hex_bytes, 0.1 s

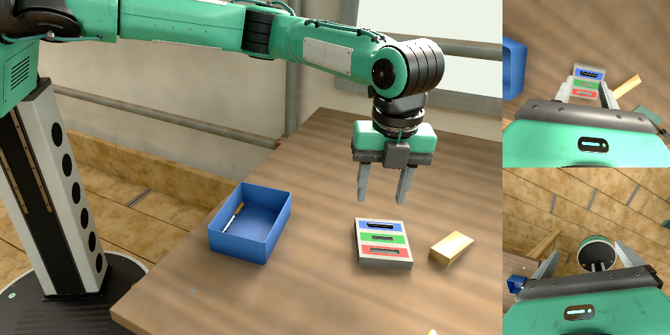R -533 181 153, 0 100 0, -100 0 -6, 110. L 201 381 510, -1 100 1, 99 1 -14, 50. Camera 1313, -1 54 84, 100 2 0

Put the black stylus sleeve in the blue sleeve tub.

8008008008008008000007FF8058338008008008B2
